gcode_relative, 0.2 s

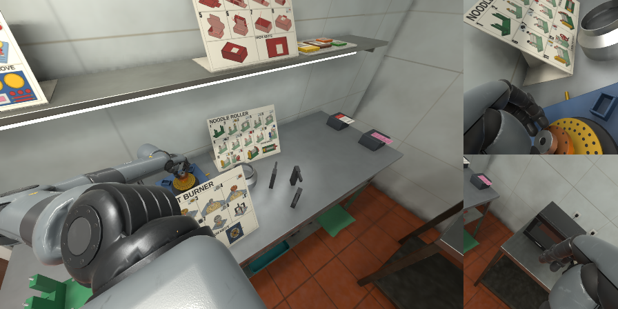R 511 -330 586, 0 0 -100, 100 0 0, 96, tips 17 -13 122, 29 106 123, 6 107 125, -18 107 121. L 232 669 120, -1 1 -100, -91 -42 1, 33, tips 17 -22 123, 26 -72 124, 6 -72 124, -13 -40 66. Base. Head 54 43. Camera 99 68 767, 43 60 -68, 81 -58 0

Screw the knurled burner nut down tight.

T2 G91 G1 X0.0 Y0.0 Z0.0 A0.0 B0.0 C-0.2 S33.5
T2 M100 (thumb) -0.1 -1.1 0.0
T2 M100 (index) -0.2 1.3 0.0
T2 M100 (middle) 0.0 2.5 0.0
